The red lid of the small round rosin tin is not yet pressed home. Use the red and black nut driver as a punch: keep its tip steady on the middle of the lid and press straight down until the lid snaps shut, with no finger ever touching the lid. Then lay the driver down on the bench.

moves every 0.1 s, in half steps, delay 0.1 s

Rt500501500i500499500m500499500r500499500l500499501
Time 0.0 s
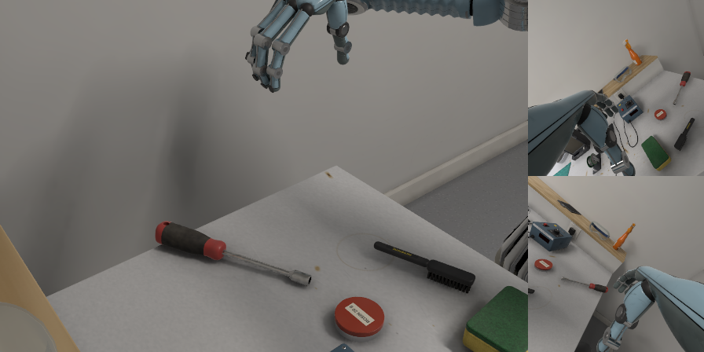C533 R515588450500600500419500442108t516523626i525655627m507655627r489656622l472656603e540584535 L579567380500600500581500558108t516477626i525345627m506345627r489344622l472344603e664552358

R488506489500498500500t500508502i500488500m500488500r500488500l501493503
R468514472500494498500t500510502i500488500l500491503
R445526451500488498500t500511500i500488500m500488500r500488500l500489501 L500500500
R427536435500484498500t500507499i500495500m500495500r500495500l500496500
R419544428498482498500i500495500m500495500r500495500l500496499
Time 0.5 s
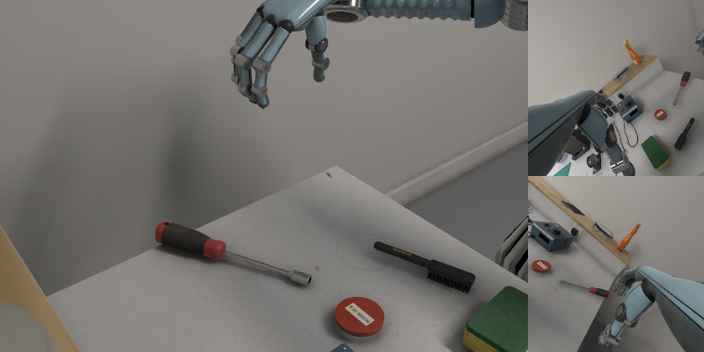C533 R504593440502600501424502435090t516534629i525641627m506641627r489642622l473644606e537588528 L579567381500600500581500558108t516477626i525345627m506345627r489344622l472344603e664552358

R417548427498482498500
R417554429498480498500t500504499m500498500l500498500
R420558430498476498500
R425564436497474496500t500500499
R433570441497472496500t500502500i500498500m500499500
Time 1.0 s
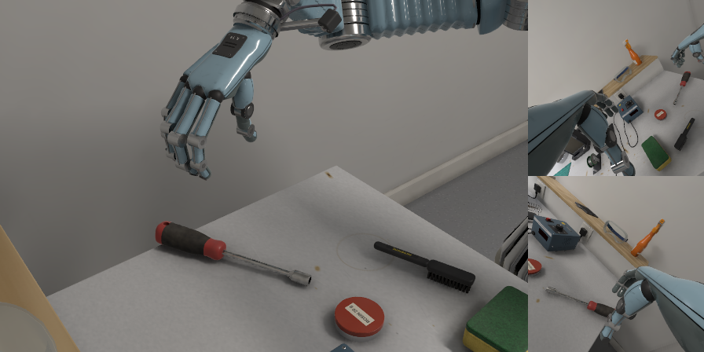C533 R481608421508600501440505420085t516537627i525638627m506638627r489639622l473642606e535593508 L579567381500600500581500558108t516477626i525345627m506345627r489344622l472344603e664552358

R449570454496472499500t500501500i500500501m500499500
R468564472496474499500t500502500i500501500m500501500
R484546488498480498500i500501500m500501500
R493526495498490500500
R498510498498496502500
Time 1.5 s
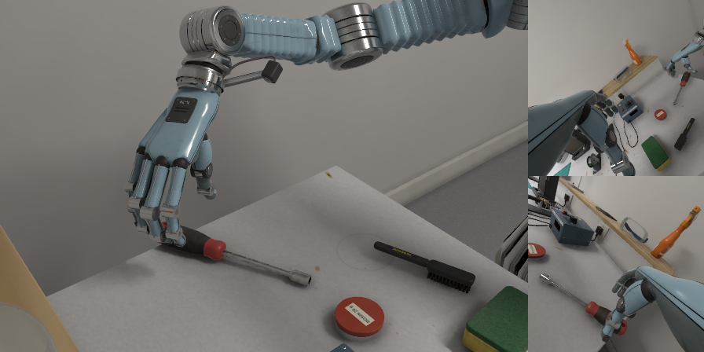C533 R474623414510599501459505409082t516540627i525638628m506639627r489639622l473642606e537594495 L579567380500600500581500558108t516477626i525345627m506345627r489344622l472344603e664552358

hold
hold
hold
hold
R500526500t500507500i500493500m500493500r500493500l500493500
R500550500t500512500i500488500m500488500r500488500l500488500
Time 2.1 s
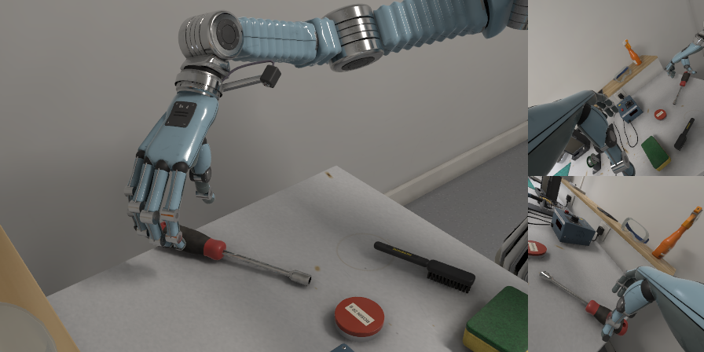C533 R473624414510600501459505409081t516541627i525638628m506638627r489639622l473641606e537595495 L579567381500600500581500558108t516477626i525345627m506345627r489344622l472344603e664552358

R500550498t500512500i500488500m500488500r500488500l500489500
R502536500t500512500i500488500m500488500r500488500l500489499
R502518500t500512499i500488500m500488500r500488500l500489500
Rt500512499i500488500m500488500r500488500l500489500
Rt500511499i500488500m500488500r500488500l500488500
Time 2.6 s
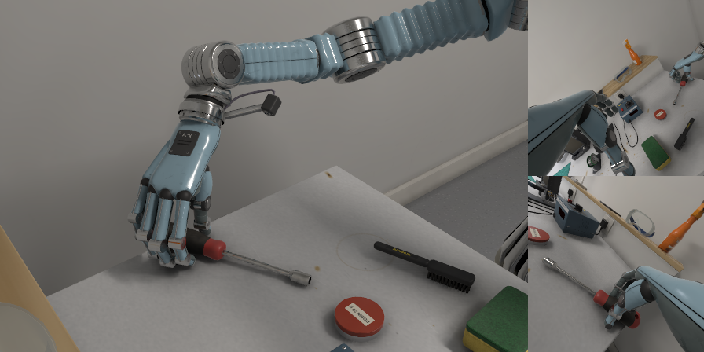C533 R473634414510600501459505409038t516562627i525616627m506617627r489617622l473620606e538600495 L579567380500600500581500558108t516477626i525345627m506345627r489344622l472344603e664552358

Rt500510500i500488500m500488500r500488500l500488500
Rt500506501i500499500m500501500r500496500l500496500
Rt500509499i499497499m500500499
Rt501517496i499492498m500498498r500498499
Rt501518495i499489497m500494498
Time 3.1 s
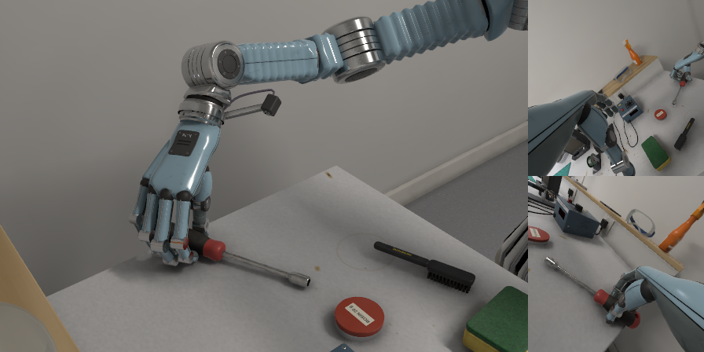C533 R473634414510600501459505409029t517567628i525612628m506613627r489611623l473612606e538600495 L579567380500600500581500558108t516477626i525345627m506345627r489344622l472344603e664552358

R500496500t501520495i499485497m500490498l500498500
R502474498l500496500
R505448493501498504500i498484497
R509424481500492518500
R516412468500484532500
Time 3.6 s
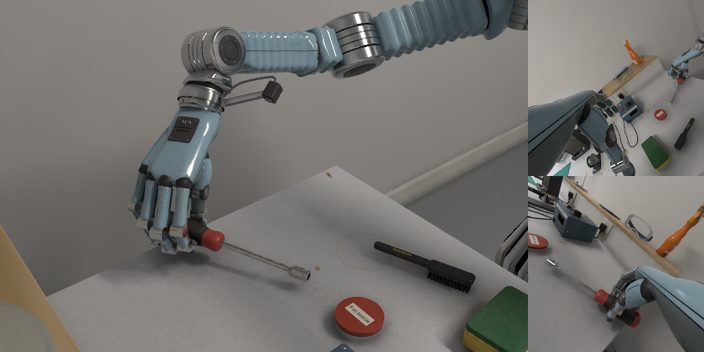C533 R474624411503600501462503408026t517570627i525612628m507613628r489612623l473608606e537596495 L579567381500600500581500558108t516477626i525345627m506345627r489344622l472344603e664552358

R521412461499480538500
R525418460500478542500
R533424459500478542500e497484506
R539430458500478542500e499486506
R545434459498478543500
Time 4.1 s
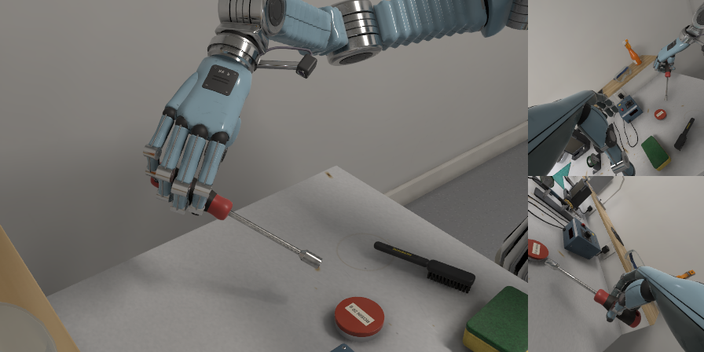C533 R479604401467595499480492402026t517570627i524612628m507613628r489612623l473608606e536592495 L579567380500600500581500558108t516477626i525345627m506345627r489344622l472344603e664552358

R551440461498478543500
R555450462500478542500
R559456462500478540500
R564462465500478540500
R568468468500478542500
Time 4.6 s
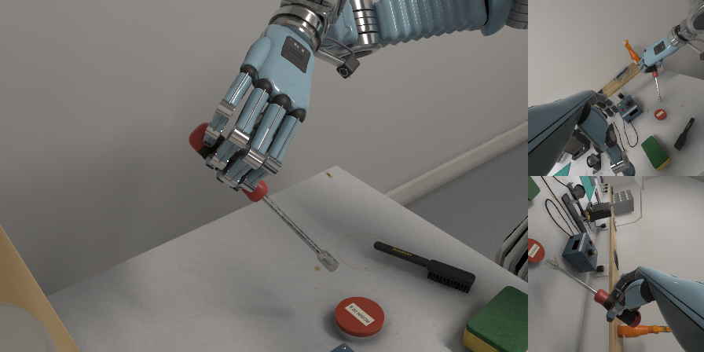C533 R492588389433573488505489401026t517570627i524612628m507613628r489612623l473608606e536591496 L579567380500600500581500558108t516477626i525345627m506345627r489344622l472344603e664552358

R571476470500478542500
R571484474500478542500
R572492478500478542500
R572498482500478542500
R571504484500478540500
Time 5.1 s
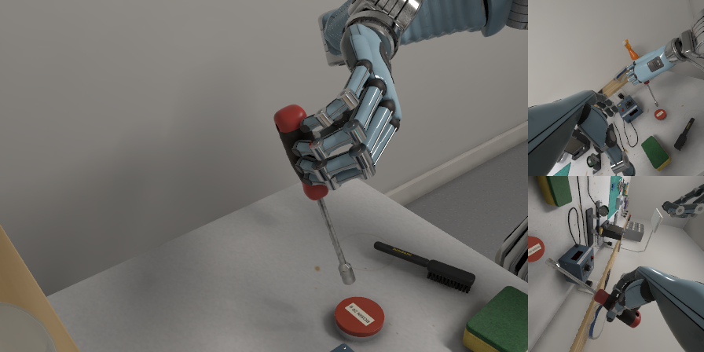C533 R513582380411536470531498405026t517570627i524612628m507613628r489612623l473608606e536595497 L579567380500600500581500558108t516477626i525345627m506345627r489344622l472344603e664552358

R565512489501480536500
R553518493500484530500
R538522495499488522500t500518495i499484496
R520518497499494510500
R506514499
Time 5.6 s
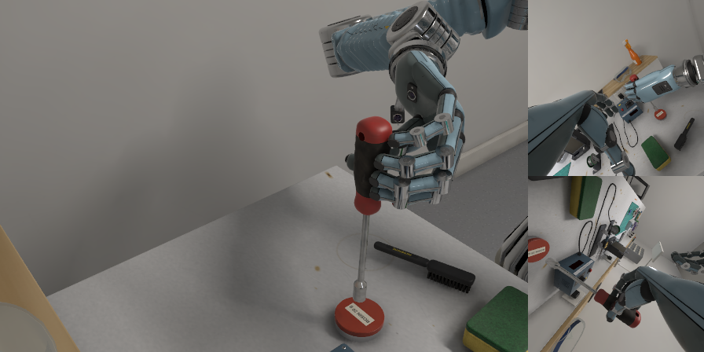C533 R526585378410513459543507410027t517569627i525612628m507613628r489612623l473608606e537600498 L579567380500600500581500558108t516477626i525345627m506345627r489344622l472344603e664552358

hold
hold
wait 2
R500498502500500502500
hold
hold
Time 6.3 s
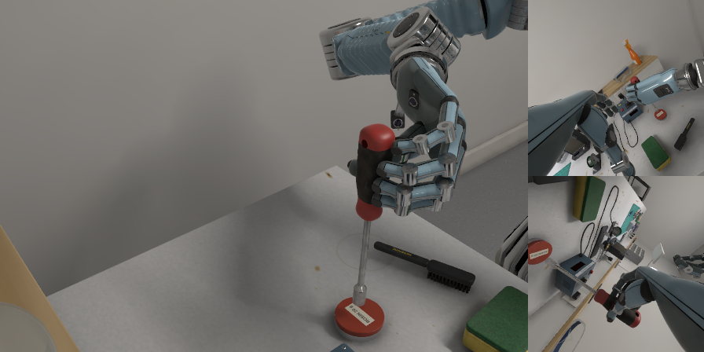C533 R526586378410513459543508410027t517569627i525612628m507613628r489612623l473608606e537600498 L579567380500600500581500558108t516477626i525345627m506345627r489344622l472344603e664552358

R500508502500500498500
R499518504499500496500
R499520504499500496500
R500518502
R500514502
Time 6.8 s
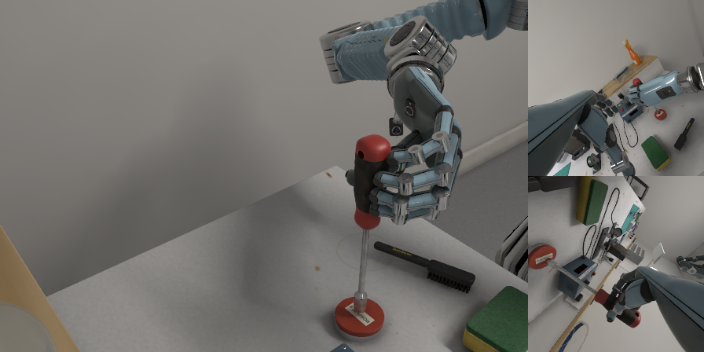C533 R525590378410515458543506410027t517569627i525612628m507613628r489612623l473608606e538602499 L579567380500600500581500558108t516477626i525345627m506345627r489344622l472344603e664552358

R500512502
R500510500
R502514500
R500518500
R498522500
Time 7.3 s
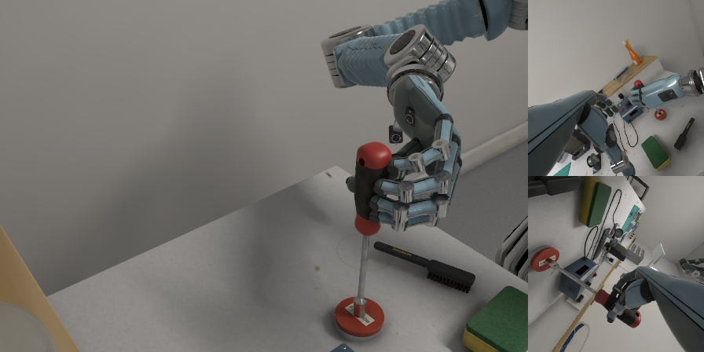C533 R526592378410513458543506410027t516569627i525612628m507613628r488612623l473608606e539605500 L580567381500600500581500558108t516477626i525345627m506345627r489344622l472344603e664552358

R498526500
R498528500
hold
hold
hold
R496528499
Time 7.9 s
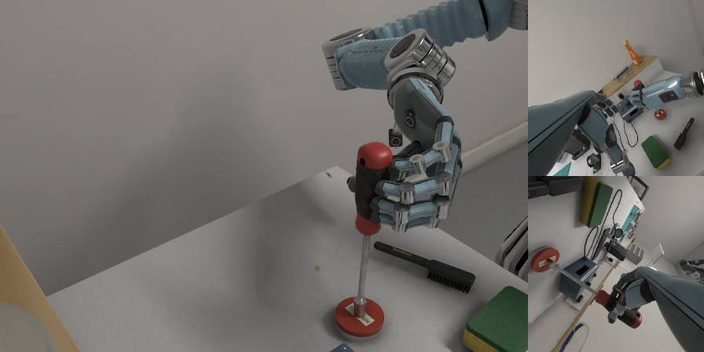C533 R526593378410513458543505410026t513569626i525611628m506613628r488612623l473608606e539606500 L580567381500600500581500558108t516477626i525345627m506345627r489344622l472344603e664552358

R496530499
hold
hold
R498504500
R496478501
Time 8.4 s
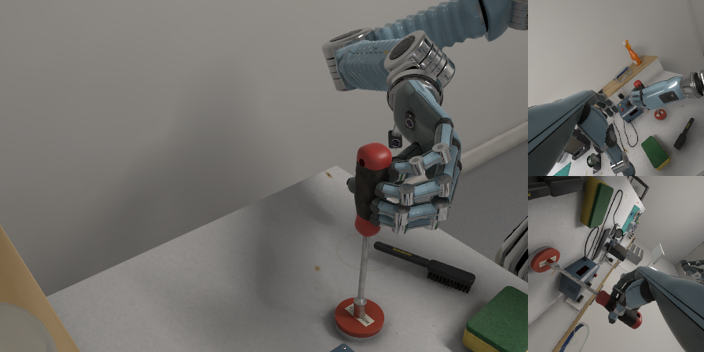C533 R526593378410513458543505410026t513569626i525611628m506613628r488612623l473608606e539607500 L580567381500600500581500558108t516477626i525345627m506345627r489344622l472344603e664552358

R488456502503504494500
R482440504500506486500
R465452509502512473500
R447470511503518461500
R439482514500520458500
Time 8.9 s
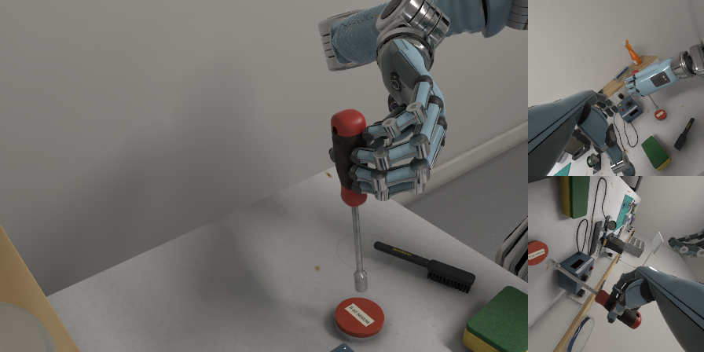C533 R519583380411529465537502407026t515569626i525611628m507613628r489612623l473608606e537597498 L579567381500600500581500558108t516477626i525345627m506345627r489344622l472344603e664552358

R440492518500520458500
R442502522502520457500
R445512524502520457500
R447522525500520458500
R449528527500520460500
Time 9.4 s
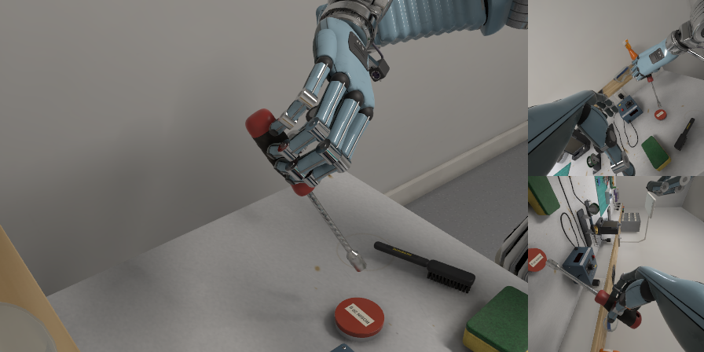C533 R503585386426565482517491402026t515569626i525611628m507613628r489612623l473608606e536591497 L579567380500600500581500558108t516477626i525345627m506345627r489344622l472344603e664552358

R454536531502520459500
R458542532502520457500
R460550532502520457500t501519496i498486497m500491498r500497499
R464554531502520457500
R470560532502520457500
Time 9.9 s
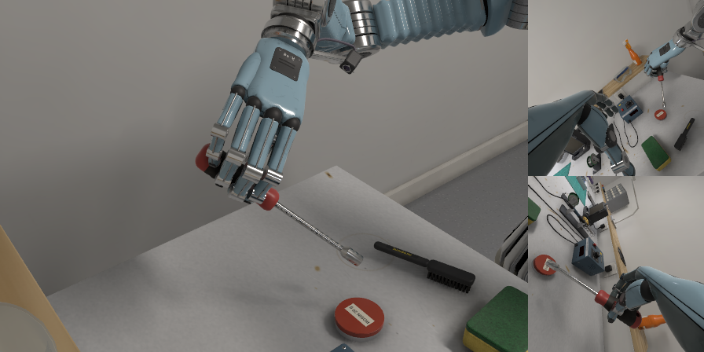C533 R492598395456590495494491401026t515570627i525611628m507613628r489612622l473608606e536592497 L579567380500600500581500558108t516477626i525345627m506345627r489344622l472344603e664552358

R474566534502520459500
R478568533502520459500
R482572533502520457500
R488576532502520459500
R494576529501518464500
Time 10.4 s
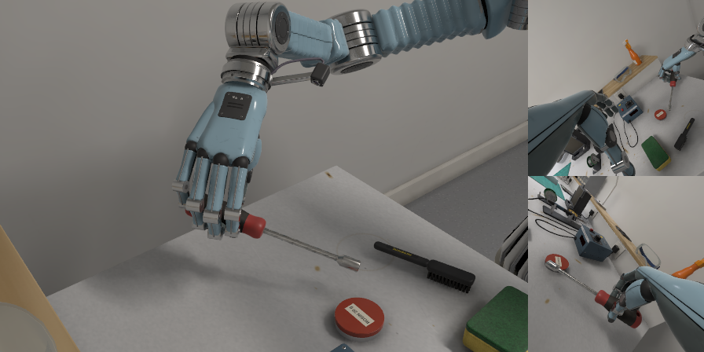C533 R488621406500600502471501404026t514570627i525612628m507613628r489612622l473608606e537599498 L579567380500600500581500558108t516477626i525345627m506345627r489344622l472344603e664552358

R499570520501510478500
R501558510501504492500
R503536504t500517495r500497500
R500518502
hold
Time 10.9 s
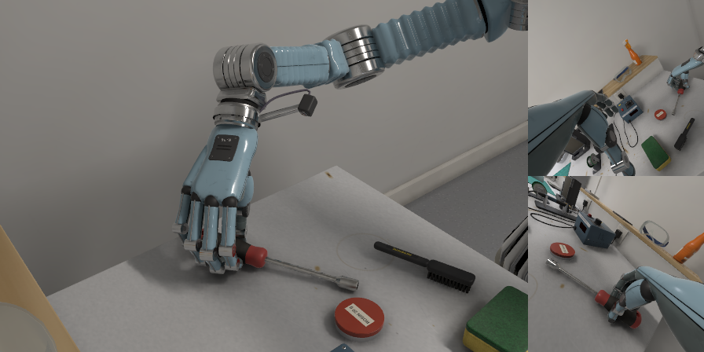C533 R488634409511599502466505406026t514570627i525612628m507613628r489613623l473608606e539605500 L579567380500600500581500558108t516477626i525345627m506345627r489344622l472344603e664552358

R500502500
hold
hold
Rt501513497i499489497m499493498r500497499
R500500500t500504499i500496499m500497499r500499500
R500496500t500499500i500501500m500501500r500501500l500501500
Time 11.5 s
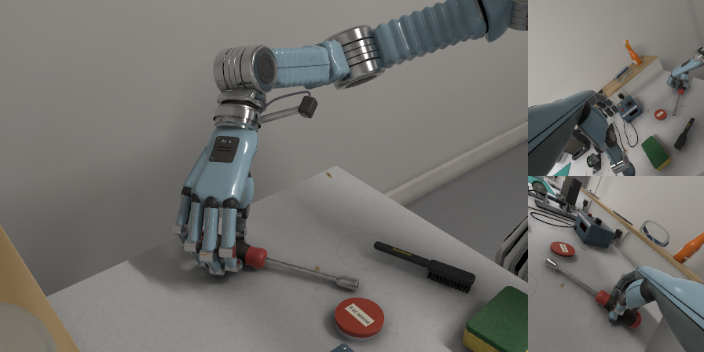C533 R488634409511599502466505406027t513569626i525612628m507613628r489613623l473608606e539605500 L579567381500600500581500558108t516477626i525345627m506345627r489344622l472344603e664552358

R500486500t500497500i500503500m501503500r500504500l500504500
R500462502t500496500i500505500m500505500r500505500l500506500
R502438502t501482501i500517499m500513500r500514500l500521500
R503422504t502478501i500520499m499518499r500517500l500524500e488456500
R505412509t502482501i500514499r500514499l500518499
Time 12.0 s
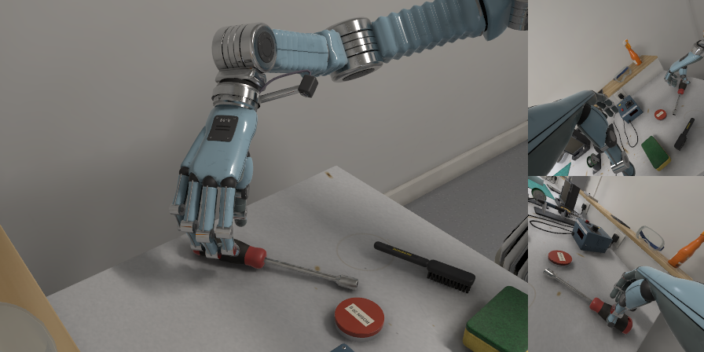C533 R488622409510599502466505406057t514554628i525628628m507627628r489627623l472628607e537599500 L579567380500600500581500558108t516477626i525345627m506345627r489344622l472344603e664552358

R506412517i500505500m500507499l500508499
R509422521t501497500m500501500
R507444519
R506466513
R503484508
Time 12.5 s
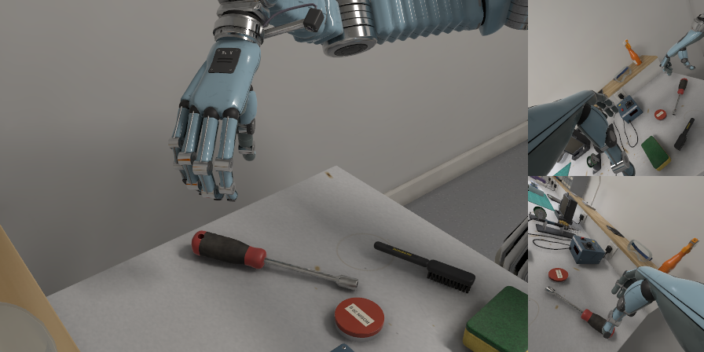C533 R490604413510599501466505406072t516545628i525633627m507633627r488634622l472636606e535591501 L579567381500600500581500558108t516477626i525345627m506345627r489344622l472344603e664552358

hold
hold
R500500500
hold
hold
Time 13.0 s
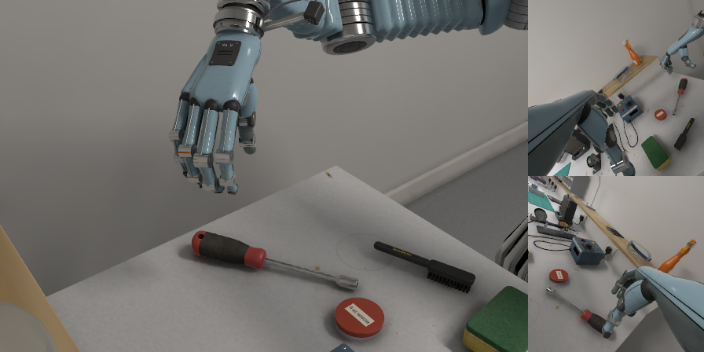C533 R490603414510599502466505406072t516545628i525633628m507633627r488634622l472636606e535590502 L579567380500600500581500558108t516477626i525345627m506345627r489344622l472344603e664552358

hold
hold
R502500500
